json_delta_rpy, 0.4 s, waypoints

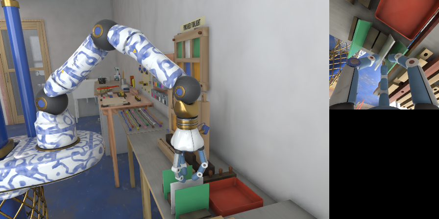R 452 -358 928, -1 3 -100, 0 -100 -3, 25, tips 0 -22 147, 17 10 146, -17 10 146. Base. Camera 231 -914 1263, 27 94 -22, 96 -29 -4

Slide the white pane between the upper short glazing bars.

{"arm": {"position": {"x": 0.0, "y": 0.9, "z": -6.0}, "rotation": {"roll": -0.5, "pitch": -0.1, "yaw": 0.0}, "grip": 0.16, "thumb": {"thumb_x": 0.0, "thumb_y": 2.7, "thumb_z": -0.2}, "index": {"index_x": 0.2, "index_y": 0.2, "index_z": 0.0}, "middle": {"middle_x": 0.7, "middle_y": -0.3, "middle_z": 0.0}}, "base": {"forward": 0.0, "left": -0.2, "turn_left": 0.0}}
